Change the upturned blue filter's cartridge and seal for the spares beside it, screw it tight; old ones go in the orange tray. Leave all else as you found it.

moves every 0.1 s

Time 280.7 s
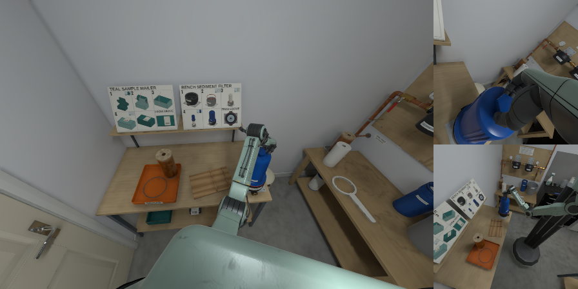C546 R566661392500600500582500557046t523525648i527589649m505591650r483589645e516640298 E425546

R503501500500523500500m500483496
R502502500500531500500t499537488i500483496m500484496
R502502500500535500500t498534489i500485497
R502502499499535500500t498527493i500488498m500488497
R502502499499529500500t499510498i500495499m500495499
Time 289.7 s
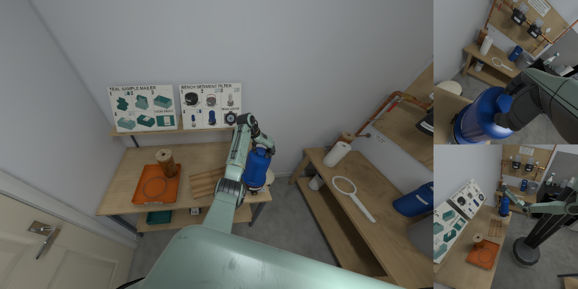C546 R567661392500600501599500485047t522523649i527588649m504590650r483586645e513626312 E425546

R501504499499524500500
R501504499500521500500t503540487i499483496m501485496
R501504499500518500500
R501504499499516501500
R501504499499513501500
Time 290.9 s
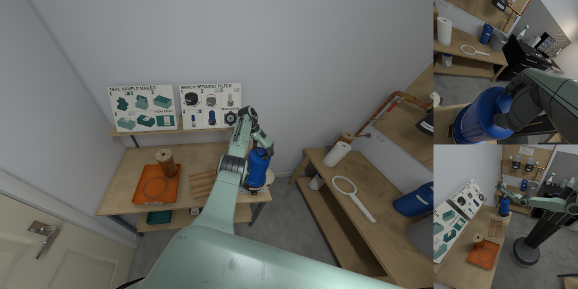C546 R567662392500600501583500444049t523521649i527590649m504590649r483586645e515608323 E425546

Rt500501500i500501500m500502500r500502500
Rt499500500i500502500
Rt500497500i499504500m500505500r500504500
Rt498491500i500510500m501509500r500509500
Rt497488500i500514500m501513500r500511500
Rt496488500i500514500m501512501
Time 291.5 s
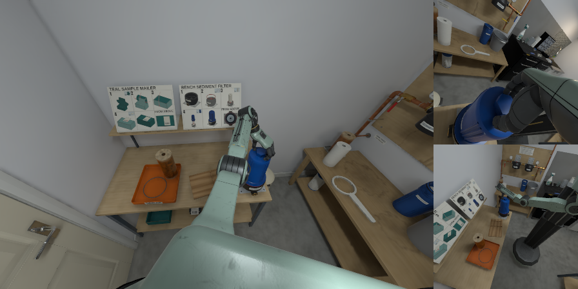C546 R567662392500600501583500444067t522514648i527600649m505600649r483598645e515608322 E425546

Rt496491500i500511500m501509501
Rt496494500
Rt498499500i500497500
R501503500500500501500t500504500i500493500
Rt501502500i500498500
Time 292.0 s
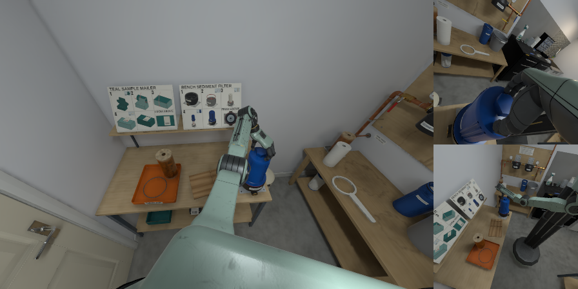C546 R567662392500600500583499444074t518510648i527604649m506603649r483599645e515607323 E425546

Rt501504500i500498500m500498501
R500503500t501507500i500495501m500499501r500498500
hold
R500503500500497501500t501504500i500497500r501500500
R500504500500493501500t501500500m500498500r500502500
R500504501500486500500t500506500i501497500
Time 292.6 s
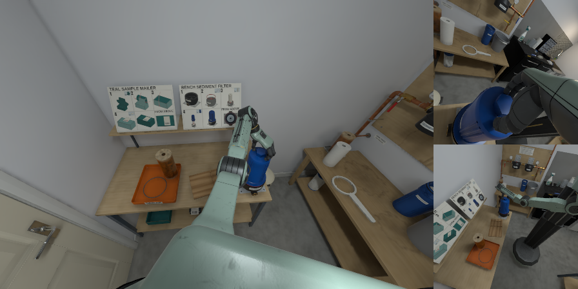C546 R567662392500600500585500448068t520514649i527601650m505601649r484599645e515610322 E425546

R500503500500479500500t500515499i500493500m500496500r500501500
R499503499500474500500t499518499i500491500m500495500
R499503499500471500500t499509499
R500503499500468500500t498505499m500496500r500491500
R501503499500465500500m500497500r500490500
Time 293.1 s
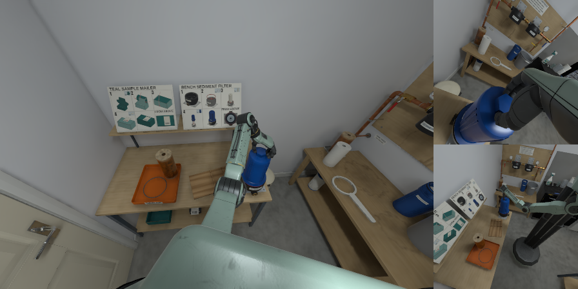C546 R567662392500600500600500495050t522525648i526593650m505595649r484598646e513629310 E425546

R501503499500462500500t498514497i501492499m500494499
R501503499500461500500t500528493i501485497m500491498
R501503500500467500500t501538488i500479496m500490498
R502502500500475501500
R503502500500485500500t502539487i500476495m500490498r500497500
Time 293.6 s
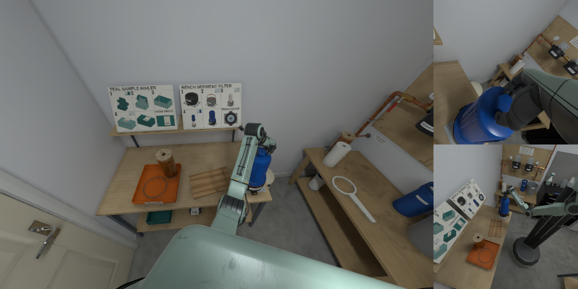C546 R566662392500600500584500554045t522527648i527592649m505590649r484590645e516640299 E425546

R503503501500494500500
R503503501500503501500
R503503501500512500500
R503503501500519500500
R503503500499524500500
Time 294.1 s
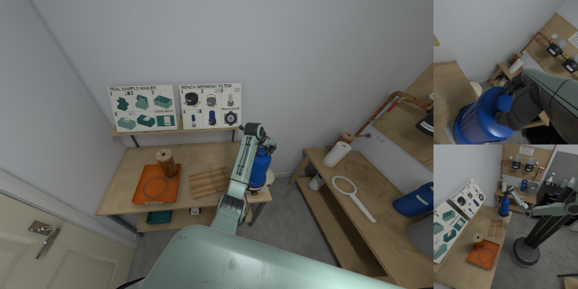C546 R567662392500600501590500545044t521526648i528591649m505589649r484587645e515639300 E425546

R503503500499527500500
R502503500499528500500
R502503499500529500500
R502504499500531500500
R502503499499530500500
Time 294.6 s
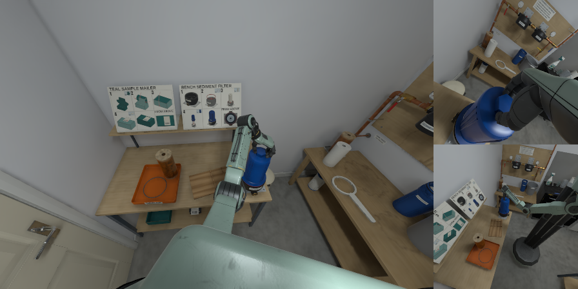C546 R567662392500600501600500492044t521527648i528591649m505589649r484587645e513629310 E425546

R501503499499526500500t505539487i499477495
R501503499499522500500
R501503499499520501500
R501503498499518501500
R501503499500516500500
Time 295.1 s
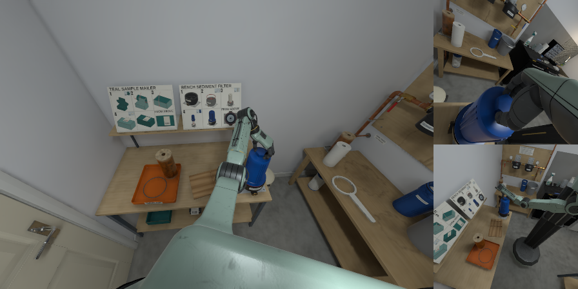C546 R567662392500600500588500453044t522527648i527591649m505589649r484587645e515613320 E425546

R500503499500511500500
hold
hold
Rt504537488i499477496
Rt502518496i499489499m500495499
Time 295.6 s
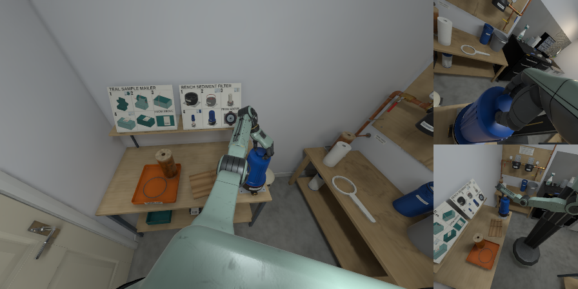C546 R567662392500600501583500445044t522527648i527592650m505590649r484587645e515608322 E425546

Rt500499500i500499500m500499500
Ri501500500m500501500r500501500
Ri500501500
Rt499500500m500501500r500502500
Rt499500500i500502500m500502500r500503500
Rt499495500i500506500m500505500r500506500
Rt498487500i500511500m500509500r500510500
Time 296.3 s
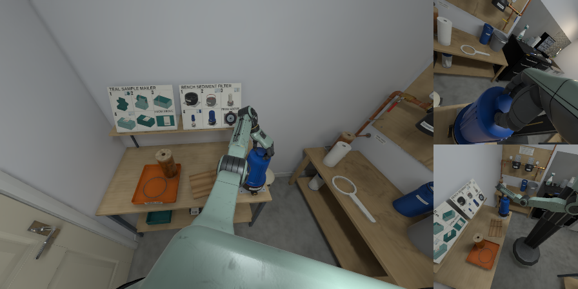C546 R567662392501600501583500444050t522524648i527594650m505593649r484591645e515608322 E425546

Rt497485500i500514500r500509500
Rt497486500i500514500
Rt498491500i500510500m500503501
Rt499499500
Rt500504500i500497500
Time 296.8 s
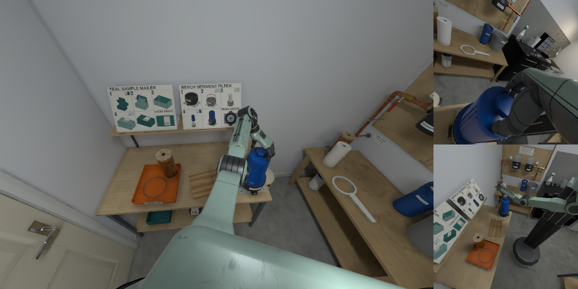C546 R567662392501600500583499444078t519507648i527610650m505599649r484600645e515608322 E425546

Rt501506500i500493500m500504501
Ri500492500
Ri500494501m500505502
Rt500506500i500496500m500501501r500498500
R500503500500499501500t500505500i500497500r500499500
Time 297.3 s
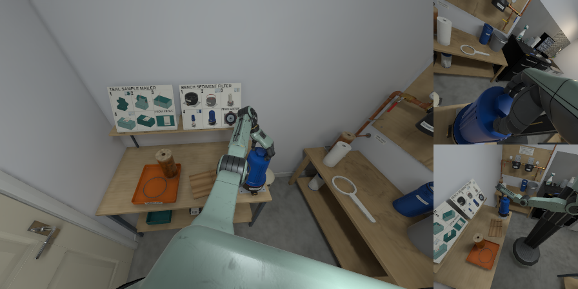C546 R567662392501600500583499444069t519512648i527602650m505600650r484599645e515608323 E425546

R500503500500497501500t500501501i500501500r500501500
R501503500500491501500i500498500r500501500
R501503500500483500500t500505500i500497500m500499500
R500503499500478500500t499509499i500495500m500498500
R499503499500476500500t499510499i500496500
